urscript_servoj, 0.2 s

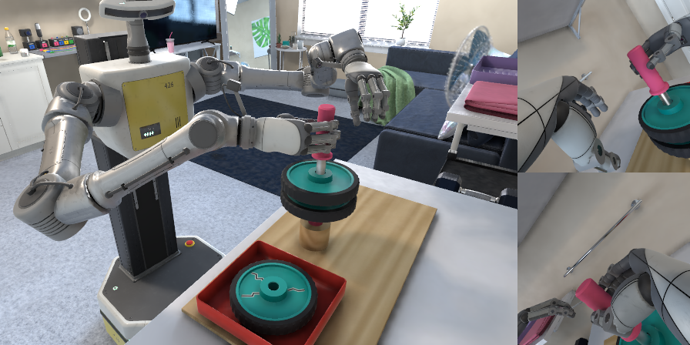R joints 63 45 -34 95 -123 33 -80, 723 11 315, 19 97 -13, 98 -19 5, 26, tips 15 28 133, 26 70 135, 7 70 135, -10 70 131. L joints 65 60 -34 109 70 -55 23, 727 167 292, 36 -30 -88, -68 56 -47, 70, tips 12 -8 134, 25 -94 136, 7 -94 136, -11 -94 131. Torso joints 595. Base. Camera 1084 -586 580, -59 65 -48, 74 67 0
servoj([1.1033, 0.7860, -0.5959, 1.6541, -2.1486, 0.5835, -1.3916]) # right
rq_move(192) # right
set_thumb([0.015, 0.028, 0.133]) # right
set_index([0.026, 0.070, 0.135]) # right
set_middle([0.007, 0.070, 0.135]) # right
set_ring([-0.010, 0.070, 0.131]) # right
servoj([1.1308, 1.0487, -0.5931, 1.9095, 1.2152, -0.9686, 0.4075]) # left
rq_move(84) # left
set_thumb([0.012, -0.008, 0.134]) # left
set_index([0.025, -0.094, 0.136]) # left
set_middle([0.007, -0.094, 0.136]) # left
set_ring([-0.011, -0.094, 0.131]) # left
set_torso([0.595])
set_base([0.000, 0.000, 0.0000])

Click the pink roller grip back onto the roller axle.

servoj([1.1010, 0.7870, -0.5965, 1.6542, -2.1471, 0.5817, -1.3928]) # right
rq_move(228) # right
set_thumb([0.017, 0.079, 0.107]) # right
set_index([0.021, 0.039, 0.120]) # right
set_middle([0.006, 0.055, 0.128]) # right
set_ring([-0.010, 0.063, 0.129]) # right
set_thumb([0.012, -0.007, 0.134]) # left
